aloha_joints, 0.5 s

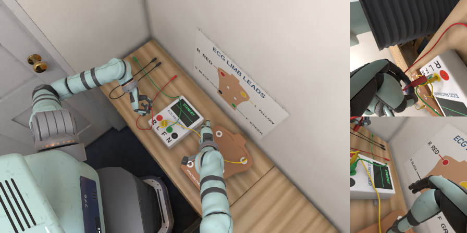R joints 103 10 -113 75 -106 8 -143, 450 195 153, 6 17 -98, 32 93 18, 81, tips 13 -10 103, 18 89 104, 3 90 105. L joints -28 45 25 120 133 -91 -117, 278 358 147, 76 -29 -59, 44 89 12, 0, tips 14 -31 90, 16 -44 92, 6 -38 53. Torso joints 315. Base. Camera 317 -25 1056, 5 34 -94, 97 -23 -3
[-0.488, 0.778, 0.431, 2.089, 2.324, -1.588, -2.040, 0.00, 0.014, -0.031, 0.090, 0.016, -0.044, 0.092, 0.006, -0.038, 0.053, 1.803, 0.167, -1.969, 1.312, -1.855, 0.145, -2.501, 1.00, 0.013, -0.010, 0.103, 0.018, 0.089, 0.104, 0.003, 0.090, 0.105, 0.315, 0.000, 0.000, 0.000]

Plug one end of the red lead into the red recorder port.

[-0.411, 0.635, 0.345, 1.987, 2.240, -1.505, -2.076, 0.01, 0.015, -0.038, 0.087, 0.017, -0.037, 0.088, 0.006, -0.038, 0.053, 1.802, 0.167, -1.967, 1.312, -1.860, 0.148, -2.499, 1.00, 0.013, -0.010, 0.103, 0.018, 0.089, 0.104, 0.003, 0.090, 0.105, 0.315, 0.000, 0.000, 0.000]
